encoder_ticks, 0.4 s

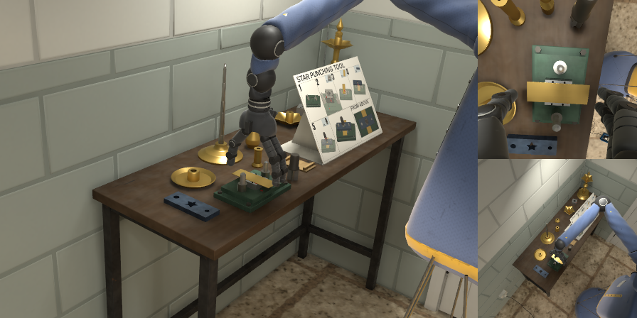R joints 106 17 -115 109 -67 8 -5, 682 12 78, 0 -1 -100, -100 -8 0, 146, tips 0 -85 177, 15 84 178, -15 84 178. Torso joints 680. Base. Camera -216 1115 741, 60 -69 -41, -74 -67 6
3259,2246,735,3287,1291,2140,1992,146,0,-85,177,15,84,178,-15,84,178,680,0,0,2048

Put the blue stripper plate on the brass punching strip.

3273,2250,748,3306,1291,2126,2073,123,0,-72,177,15,72,178,-15,72,178,680,0,0,2048
